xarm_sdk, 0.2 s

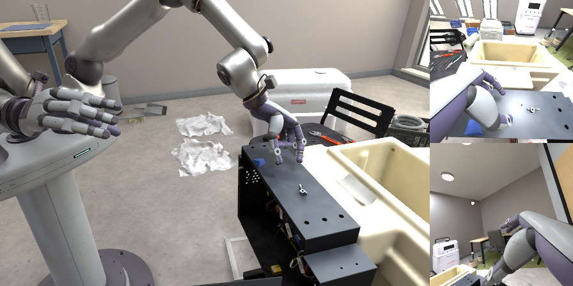R 492 -20 1008, 69 61 -38, 68 -40 61, 106, tips 16 -12 136, 28 115 137, 5 116 138, -18 116 134. L 663 324 824, 43 -41 -81, -33 -90 28, 23, tips 16 -19 137, 25 -82 138, 5 -36 99, -11 -31 88. Camera 903 -266 1216, -54 68 -49, 79 61 -3
right.set_servo_cartesian([492.3, -19.8, 1008.5, 121.6, -43.9, 108.3])
right.set_gripper_position(850)
right.move_thumb(16.4, -12.1, 135.7)
right.move_index(28.4, 114.7, 137.3)
right.move_middle(5.5, 115.8, 137.9)
right.move_ring(-17.6, 115.8, 133.9)
left.set_servo_cartesian([662.9, 324.1, 824.2, 161.0, -31.4, -10.2])
left.set_gripper_position(188)
left.move_thumb(16.5, -19.5, 136.8)
left.move_index(25.3, -82.3, 138.1)
left.move_middle(5.5, -36.3, 98.9)
left.move_ring(-10.9, -31.0, 88.0)

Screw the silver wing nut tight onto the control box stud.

right.set_servo_cartesian([492.2, -19.6, 1008.6, 121.6, -43.9, 108.5])
left.set_servo_cartesian([682.9, 301.7, 819.5, 164.6, -28.8, -5.5])
left.set_gripper_position(184)
left.move_thumb(16.5, -20.2, 136.6)
left.move_index(24.9, -82.2, 137.6)
left.move_middle(5.5, -36.4, 98.0)
left.move_ring(-10.8, -31.1, 88.0)
